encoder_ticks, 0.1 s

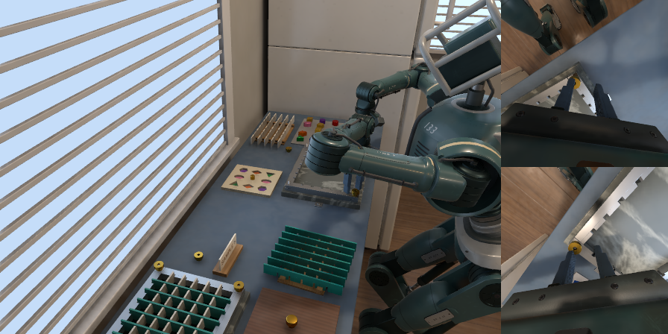R joints 86 78 -86 137 -90 91 94, 306 -284 75, 0 0 -100, 58 81 0, 35. L joints 102 16 -99 121 97 -79 -120, 297 3 79, 0 0 -100, 69 73 0, 35. Torso joints 287. Base. Camera 234 1137 799, 28 -81 -51, -95 -32 -1
3030,2941,1072,3603,1026,3082,3117,35,3205,2230,920,3428,3146,1147,686,35,287,0,0,2048

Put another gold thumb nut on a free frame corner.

3053,2848,1056,3527,1031,3086,2934,35,3220,2334,901,3450,3151,1145,778,35,287,0,0,2048
